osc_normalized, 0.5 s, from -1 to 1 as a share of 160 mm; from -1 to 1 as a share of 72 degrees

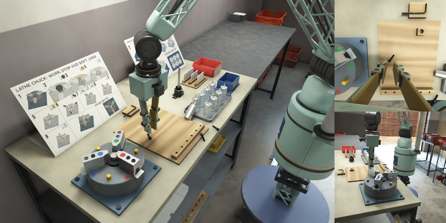R 572 540 85, 0 0 -100, -13 -99 0, 22. Base. Camera 94 1133 701, 45 -67 -58, -83 -56 1

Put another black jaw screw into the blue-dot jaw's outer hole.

[-0.024, 0.039, -0.069, 0.002, 0.002, -0.337, 0.75, 0.000, 0.000, 0.000]
